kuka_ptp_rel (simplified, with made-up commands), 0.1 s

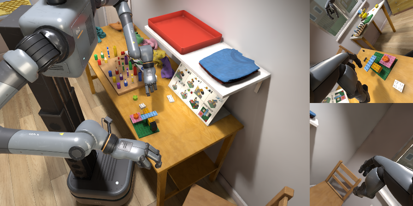R joints -50 53 32 129 -139 25 -153, 419 -412 378, 47 -6 -88, 87 -15 47, 44, tips 17 16 124, 26 77 125, 6 77 125, -13 40 67. L joints 23 75 -77 125 43 -19 -15, 366 151 171, 16 -1 -99, -18 98 -3, 34, tips 17 -11 111, 27 -81 113, 6 -44 75, -13 -40 67. Torso joints 852. Base. Camera 465 -776 1045, -5 69 -72, 100 8 1

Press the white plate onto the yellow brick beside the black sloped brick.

R: GRIP(44.8)
L: PTP_REL {A1 -5.17, A2 -2.21, A3 4.37, A4 -2.06, A5 -5.38, A6 -0.81, A7 4.22}
L: GRIP(34.5)
